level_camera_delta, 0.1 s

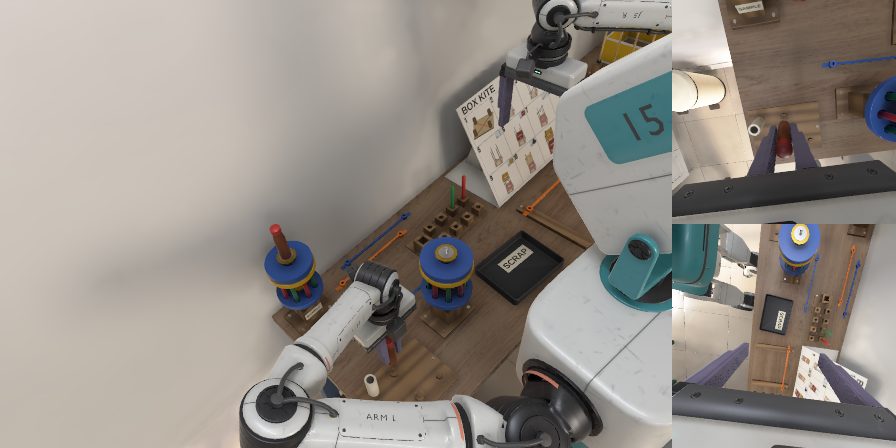R 276 691 774, 0 100 0, -66 0 75, 128. L -55 955 462, 0 100 0, 75 0 66, 24. Base. Camera 1806, -13 75 65, 99 17 0

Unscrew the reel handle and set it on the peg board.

R500500500 L500524501500500500476 B500500500
